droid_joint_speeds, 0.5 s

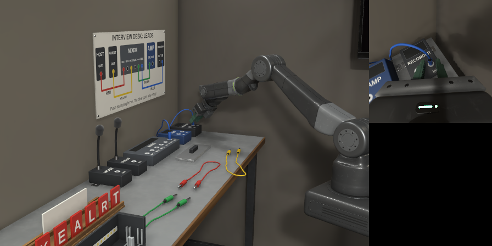R joints 4 70 34 5 31 -7, 938 -116 869, 71 0 -70, 0 -100 0, 27. Torso joints 395. Base. Camera -569 1371 1342, 71 -67 -22, -68 -73 0

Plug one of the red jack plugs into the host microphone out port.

[-0.04, -0.43, 0.64, 0.17, -0.11, 0.03, 0.76, 0.000, 0.000, 0.000, 0.000]
